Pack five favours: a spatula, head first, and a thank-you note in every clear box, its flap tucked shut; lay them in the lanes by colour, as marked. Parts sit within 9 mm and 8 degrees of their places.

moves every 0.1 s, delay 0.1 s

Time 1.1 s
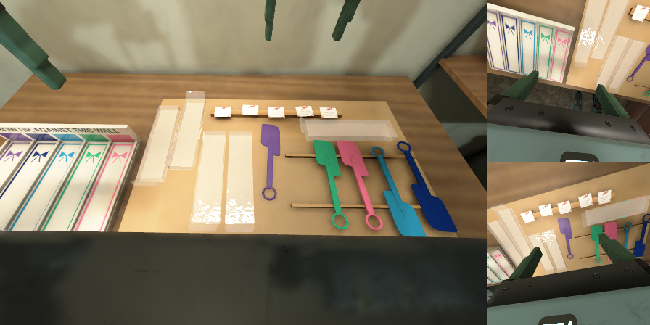C560 R533546337500600500600500498110e591504288 L433540299500600500600500498110e382487241 E501561

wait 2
L498500500
L496500499500499500500
L493500499501498499500
L491500499501497499500e495502491
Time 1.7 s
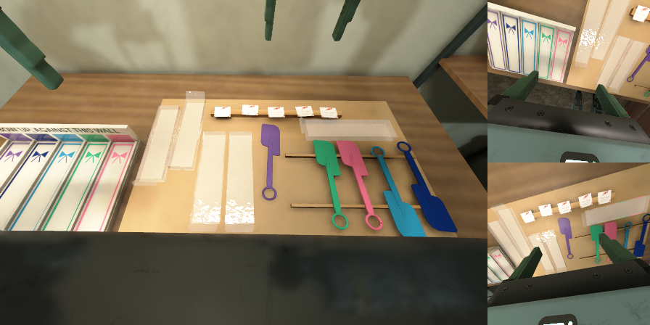C561 R533546337500600500600500498110e591504288 L431540299500600501600500499110e381488240 E501561

L489499498501496499500e495502489
L487499498501495498500e493504488
L484500497502495498500e490507486
L482501497502495497500e490509485
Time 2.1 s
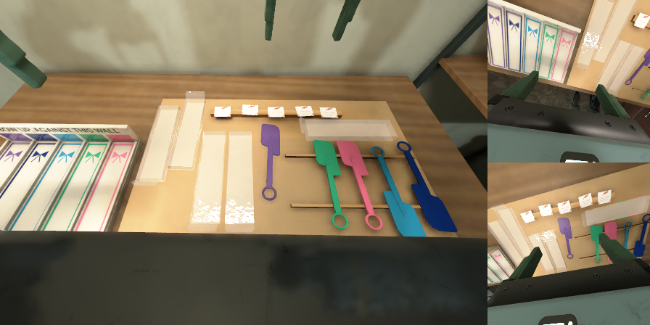C561 R533546337500600500600500498110e591504288 L426540298503600503600497506110e378489235 E501561

L482502496502494497500e489511484
L482503495501494496500e489512484
L481505495501494496500e488514483
L481507494501494495500e487517483
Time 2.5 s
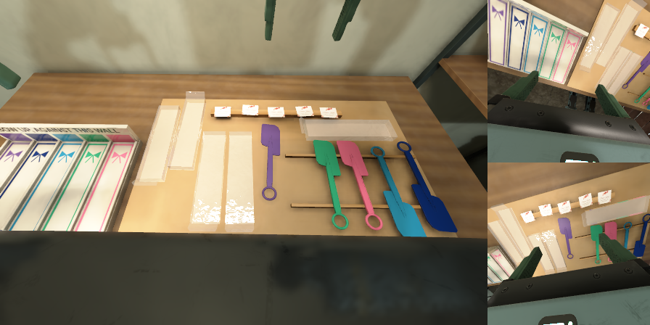C560 R533545337500600500600500498110e591504288 L418541296509599505599491514110e373495228 E501561

L482508494502494495500e487519483
L484509494502495494500e487522484
L486512494501495493500e487525487
L489514495500496493500e488526489
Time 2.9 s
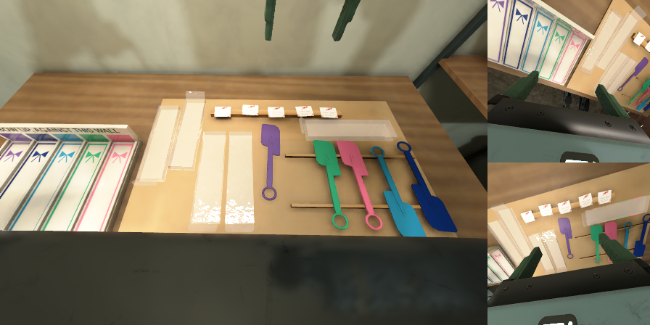C560 R533546337500600500600500498110e591504288 L412545294516598508596482521110e368502222 E501561

L492515496500497493500e489527492
L496517497500498492500e489530494
L500517499501499492500e490531497
L504518500500501492500e492530502
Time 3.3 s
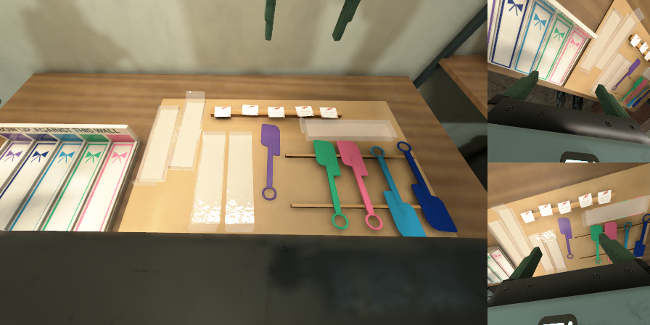C560 R533545337500600500600500498110e591504288 L409552292527596509593471524110e363514219 E501561

L509518501500502492500e493531505
L513518503500503492500e494532508
L517517504500505493500e496530514
L521516505500507494500e497529520
